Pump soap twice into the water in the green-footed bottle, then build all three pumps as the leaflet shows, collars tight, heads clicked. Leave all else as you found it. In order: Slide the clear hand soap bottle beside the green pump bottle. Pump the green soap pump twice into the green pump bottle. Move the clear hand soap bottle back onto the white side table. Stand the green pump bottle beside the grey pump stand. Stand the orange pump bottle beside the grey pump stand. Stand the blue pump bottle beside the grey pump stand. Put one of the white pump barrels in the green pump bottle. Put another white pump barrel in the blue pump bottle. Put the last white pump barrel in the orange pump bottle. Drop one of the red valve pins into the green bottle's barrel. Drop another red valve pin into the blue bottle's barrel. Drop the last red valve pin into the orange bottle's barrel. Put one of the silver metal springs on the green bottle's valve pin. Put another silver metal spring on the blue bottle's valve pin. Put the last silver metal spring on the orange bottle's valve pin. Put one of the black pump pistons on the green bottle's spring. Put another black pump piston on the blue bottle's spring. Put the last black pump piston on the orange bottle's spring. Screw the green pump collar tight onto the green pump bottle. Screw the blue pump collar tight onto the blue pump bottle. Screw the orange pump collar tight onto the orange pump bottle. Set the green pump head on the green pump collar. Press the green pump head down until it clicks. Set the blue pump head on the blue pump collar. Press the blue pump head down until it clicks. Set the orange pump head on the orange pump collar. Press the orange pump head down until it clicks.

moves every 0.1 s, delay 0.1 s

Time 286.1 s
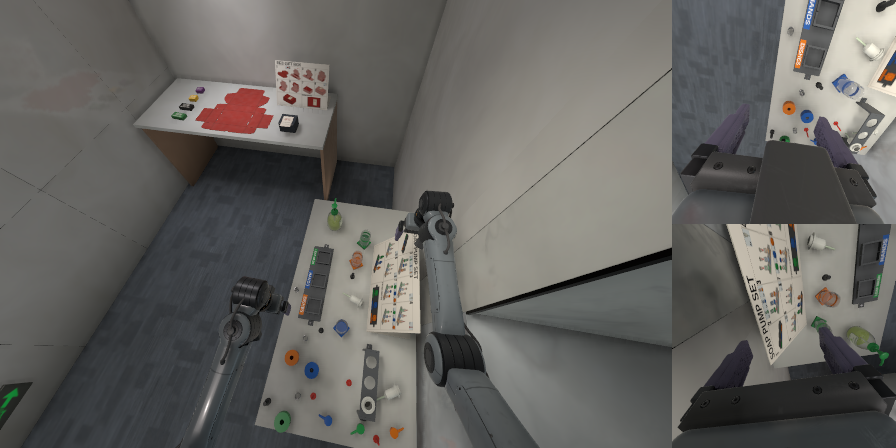C560 R565677333500600500401500516094e558632243 L447691277500600500599500484094e427648189 E510560

hold
B500501504
B500502514
B500504527
B500506539
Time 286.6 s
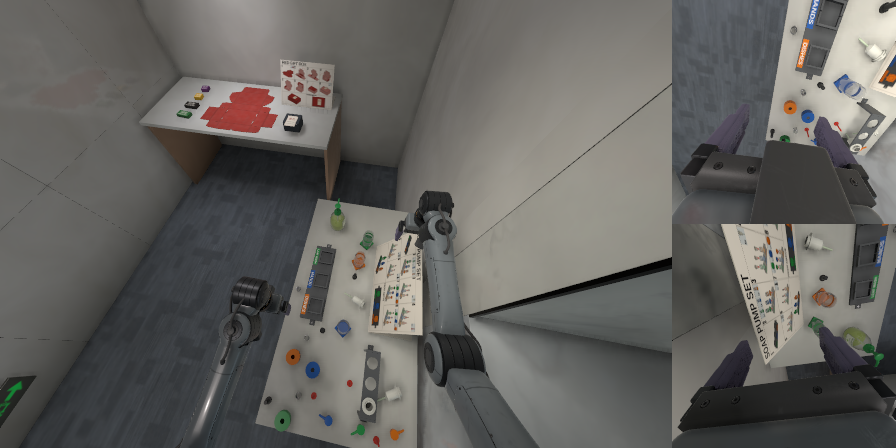C560 R568680334500600500401500514094e563635244 L451694276500600500599500486094e433651188 E510560

B500508550
B501510559
B502511567
B502511571
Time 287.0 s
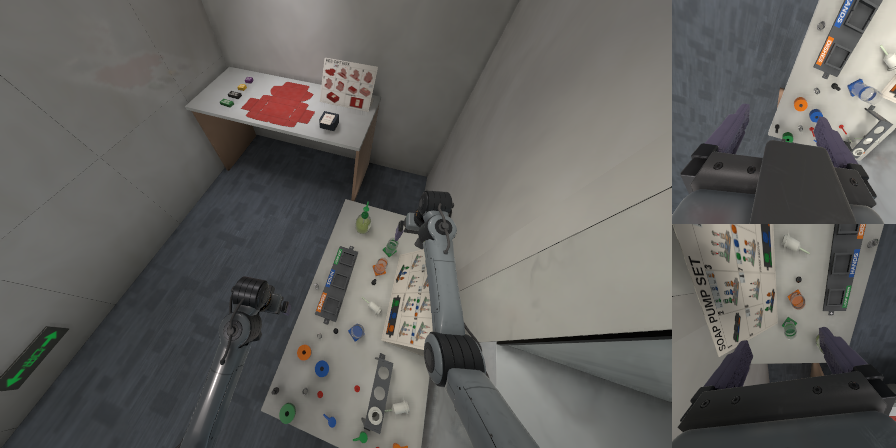C560 R563683341500600500401500513094e561638249 L447697282500600500599500487094e430654195 E510560

B502511573
B502511572
B502511569
B502510564
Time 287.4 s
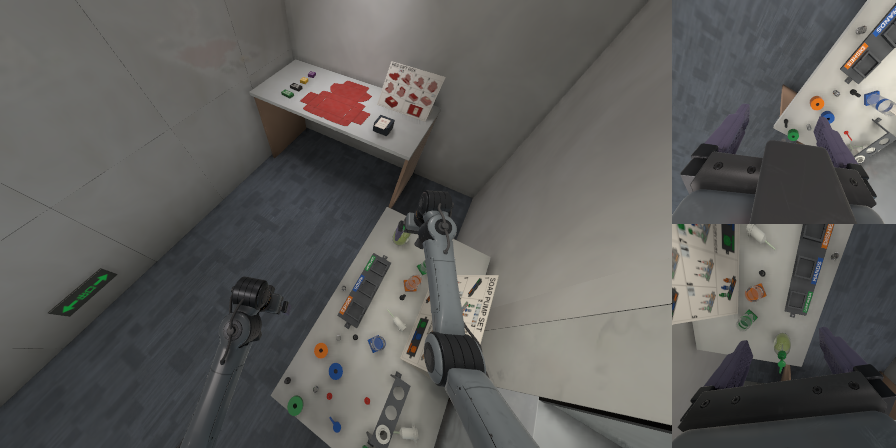C560 R559680339500600500401500515094e556635247 L442694282500600500599500486094e424651195 E510560

B502509555
B502507545
B502505534
B501503521
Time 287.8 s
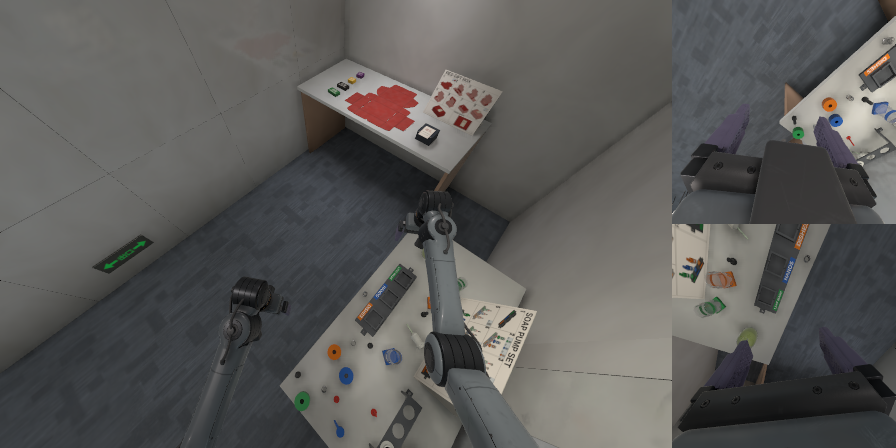C561 R567681336500600500401500515094e562636246 L449695280500600500599500485094e431652193 E510560

B500501509
B501501508
B502502517
B504503531
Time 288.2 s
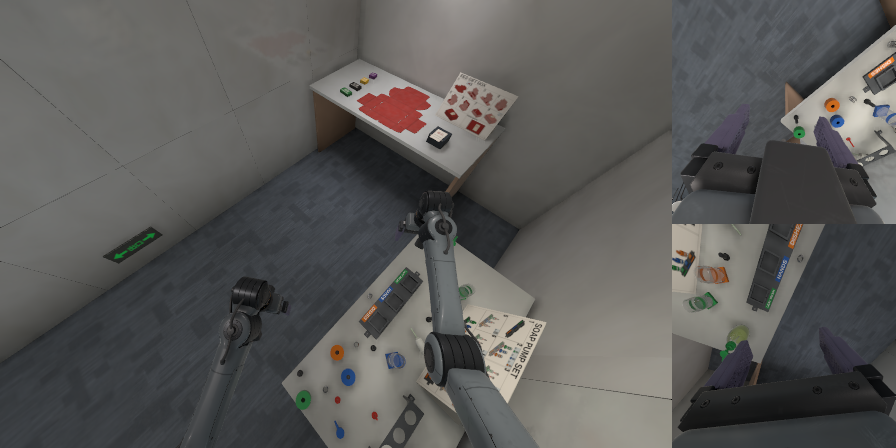C560 R566679337500600500401500517094e560634247 L448693282500600500599500483094e428650195 E510560

B506505544
B507506555
B507506563
B508507569
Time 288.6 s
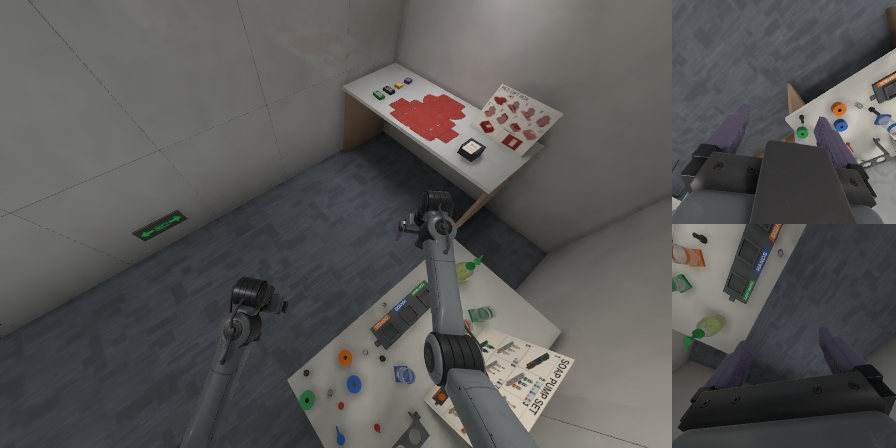C561 R563680338500600500401500515094e559636246 L445695281500600500599500485094e427652194 E510560

B509508572
B509508573
B508507572
B508507567
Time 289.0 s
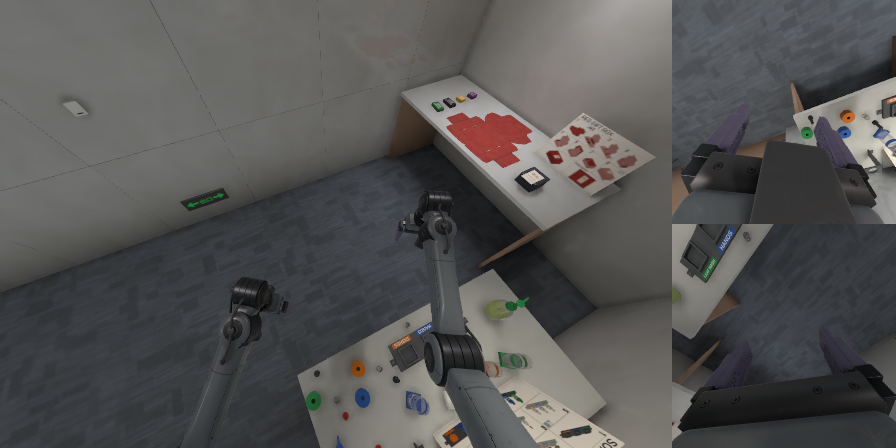C560 R558679341500600500401500512094e555634251 L442693280500600500599500489094e427650191 E510560

B507506560
B506505551
B505504541
B504503529
